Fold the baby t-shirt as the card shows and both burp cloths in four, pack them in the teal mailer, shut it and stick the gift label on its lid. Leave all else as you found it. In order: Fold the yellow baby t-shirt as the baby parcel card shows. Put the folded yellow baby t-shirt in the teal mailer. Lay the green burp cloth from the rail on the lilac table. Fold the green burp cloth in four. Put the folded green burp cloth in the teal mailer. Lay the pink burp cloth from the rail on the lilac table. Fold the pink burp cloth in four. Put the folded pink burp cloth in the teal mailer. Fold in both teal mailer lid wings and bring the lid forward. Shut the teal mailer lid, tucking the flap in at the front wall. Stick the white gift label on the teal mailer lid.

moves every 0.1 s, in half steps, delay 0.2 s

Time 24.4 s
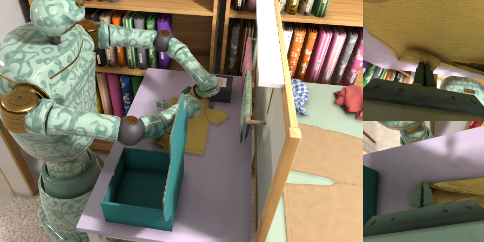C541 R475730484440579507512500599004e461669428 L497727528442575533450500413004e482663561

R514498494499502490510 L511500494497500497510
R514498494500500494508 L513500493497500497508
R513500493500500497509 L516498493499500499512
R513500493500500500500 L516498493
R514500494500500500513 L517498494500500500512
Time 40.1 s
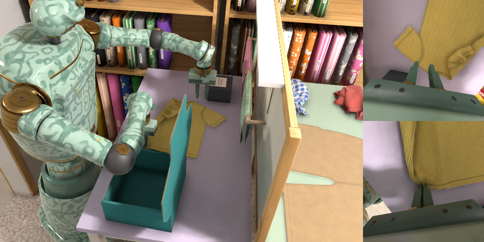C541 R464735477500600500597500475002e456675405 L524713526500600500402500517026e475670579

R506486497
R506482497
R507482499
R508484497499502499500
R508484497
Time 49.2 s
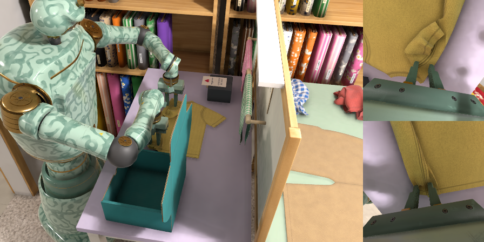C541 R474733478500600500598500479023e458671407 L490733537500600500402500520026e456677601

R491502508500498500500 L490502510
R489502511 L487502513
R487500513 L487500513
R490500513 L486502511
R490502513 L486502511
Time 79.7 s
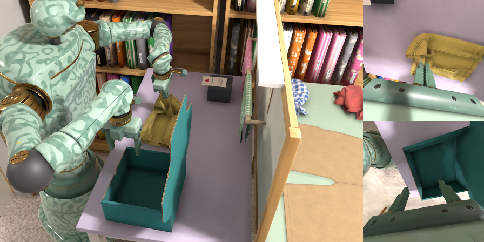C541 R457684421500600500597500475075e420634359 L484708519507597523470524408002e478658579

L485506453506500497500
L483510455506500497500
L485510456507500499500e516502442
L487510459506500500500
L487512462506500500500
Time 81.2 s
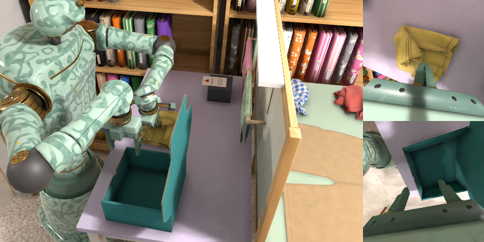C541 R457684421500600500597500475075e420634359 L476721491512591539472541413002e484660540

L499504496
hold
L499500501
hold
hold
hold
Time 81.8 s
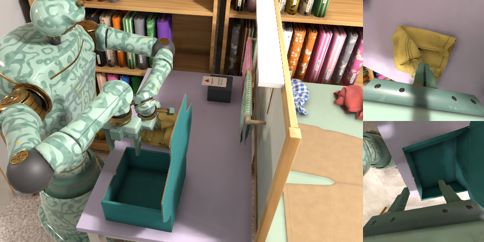C541 R457684421500600500597500475075e420634359 L475722490513591541472542414002e484660537

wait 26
L499502499501500499500
L499508496
L499514493501498499500
L499518490501498499500
L499520487501500499500
L497518486501500499500
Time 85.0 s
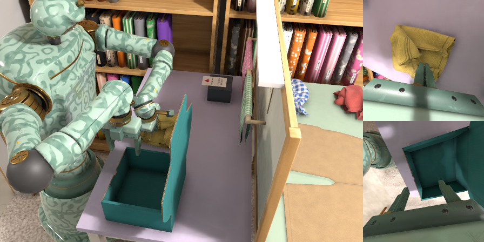C541 R457684421500600500597500475075e420634359 L475725488513590542473544414002e483662535

L497514489501500499500
L499510490501500499506
L499506493e496512490
L499502493500500500511
L497498494
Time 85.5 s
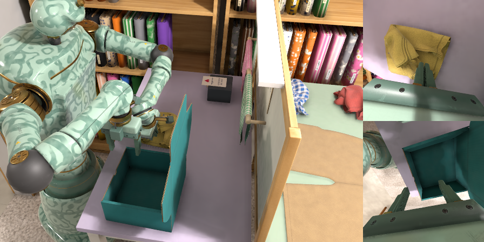C541 R457684421500600500597500475075e420634359 L475729485514589543473545415007e482665531

L497498494500500500507
L497500494
L497500494
L496494496499502501500
L496488496494504503497
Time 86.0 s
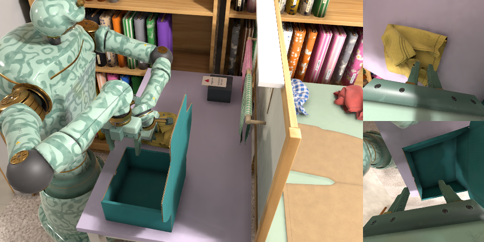C541 R457684421500600500597500475075e420634359 L474729484514589543473545415020e482665530

L496480496492506506500
L496474496492508506500
L496470496492510506500
L496468496490510507500
L496470496489508508500e504500521
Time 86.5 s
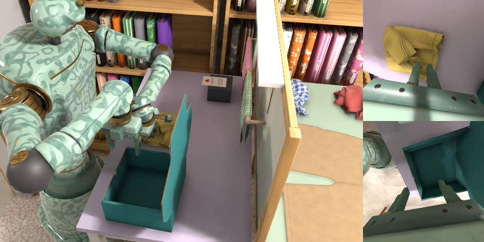C541 R457684421500600500597500475075e420634359 L473723482512592537466539414017e483663532

L497474497487510507497
L500480500490514507500
L500480503490520507500
L501482507490522507500
L504484513490524507500
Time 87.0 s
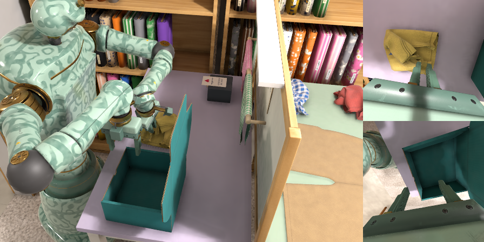C541 R457684421500600500597500475075e420634359 L473717482509596526454527416014e483664538

L506484517490526507500
L507484518489528508497e494526542
L507484521487528507500
L507486521489528508500
L507488521490528507500
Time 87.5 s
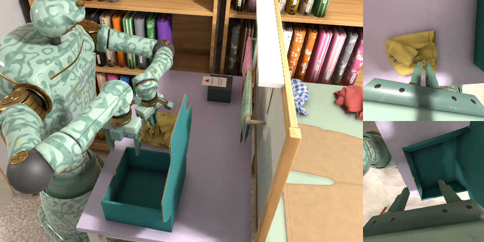C541 R457684421500600500597500475075e420634359 L475713486507599514433515427011e483669549

L506488520490526507500
L506490517490524507500
L503492514490522507503
L501494510492518506500
L501496507493514504496
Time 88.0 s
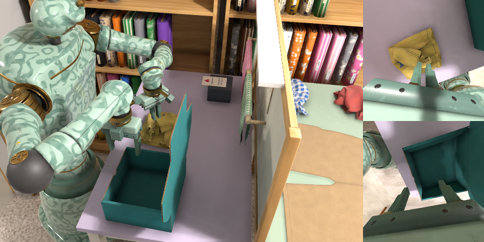C541 R457684421500600500597500475075e420634359 L476710491502600503418504444014e480674558

L500498503497510503500
hold
L499500501500500500500
L499500501
hold
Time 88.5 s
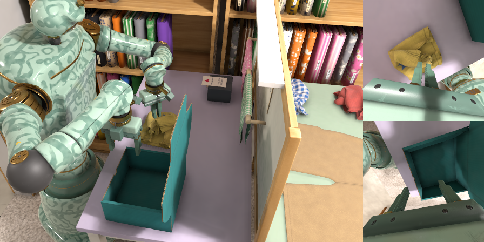C541 R457684421500600500597500475075e420634359 L477710491500600500414500450009e479676561

hold
hold
R500500506503500500496 L500498503499506499504
R500500514504500499493 L501498504496512499507e496504513
R503502525507500499500 L504500510493516499500
R506504534508500497496 L507500513492518497503
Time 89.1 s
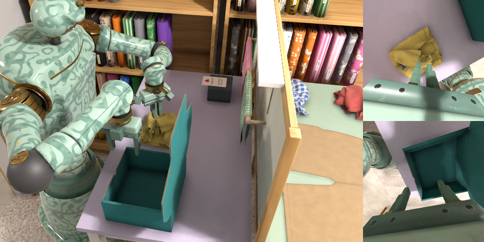C541 R457684422500600502597501475068e421634359 L477710492500600499412500453016e479677562

R507506544510500496500 L510500518492520497500
R508508551510500496496 L510498521490522499503
R510508558511500497500 L511500525489522497500
R511510562511500497497 L510500527489524497503
R508510565511498497500 L510500527490524496500
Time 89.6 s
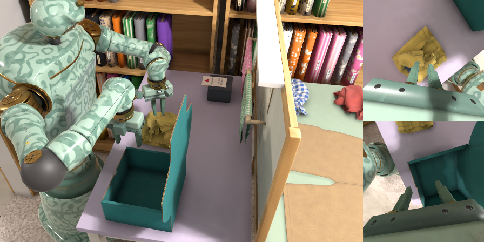C541 R460686434502599510597500475060e428636363 L479710496501599490405498470022e474683569

R510512566513498496496 L511500525490524496504
R511514565513500496500 L511500525489524497500
R510514564513500496497 L508500525490524499503e477516531
R508514559511500497500 L508498523490524499500e479512527
R508514557511500497500 L507498518490522496503e479514521
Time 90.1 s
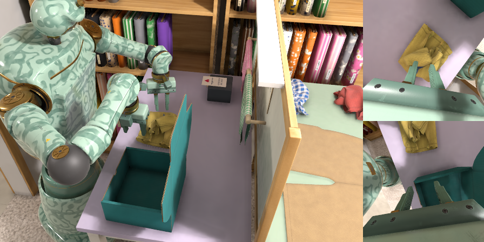C541 R462689451505598520597500476050e439641371 L482710503500598480400498492032e467689577

R508518554511500497500 L506498514492520497500e479518513
R508526554511498497496 L503500511493518499500e483516508
R507534555513498496500 L501500507493514499500
R507540558513498496500 L500502506494510500500
R507546558513498496500 L500502503494508500500
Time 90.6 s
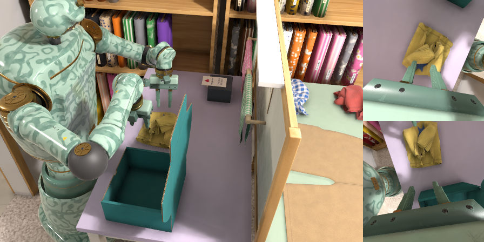C541 R465695465507595530597500477046e446647378 L484710507497596472400500509035e462693580

R507550558511498497497 L500502503496508501500
R507550555511498497500 L500502503497508500500
R506546551511498497500 L500502503497508500500
R504542544511498497500 L499502501496506501500
R503536537511498497497 L499502501496506501500
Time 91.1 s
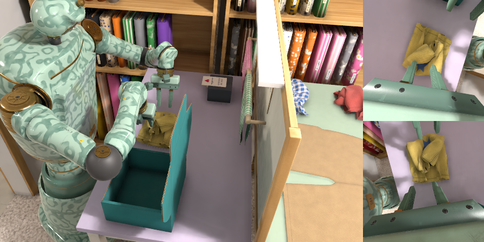C541 R467708480508592539598500478043e452659387 L484711508495595469401500517035e460695581

R504526527508500497500 L499500501497504500500
R501518518506500497500 L499500501497504500500
R500508508504500499500
hold
hold
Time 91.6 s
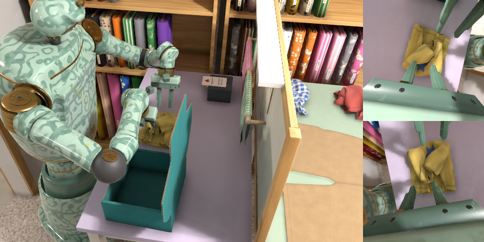C541 R468714487510588546598500479040e452666390 L484711508493594466402500521035e459697581

hold
R499502501500500500497
R499506504
R500512508
R501516510
